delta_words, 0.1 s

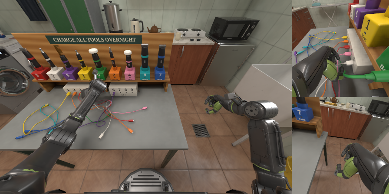R 337 443 345, -43 89 17, 28 -5 96, 17, tips 17 25 107, 17 69 107, 6 44 74, -10 40 66, -21 39 60. L -392 498 498, -16 85 50, 96 2 27, 15, tips 17 -26 107, 17 -69 107, 7 -43 74, -10 -40 64, -21 -39 58. Base. Head 0 46. Camera 556, 0 72 69, 100 0 0

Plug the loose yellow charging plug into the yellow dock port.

R right 0 tipaway 0 open 1t500500500i500500500m500500499r500500500l500500499 L left 5 up 18 near 30 tipnear 1 cw 1 open 2t500502500i500499500m500500500r500500501l500500500 B500500500 E499500
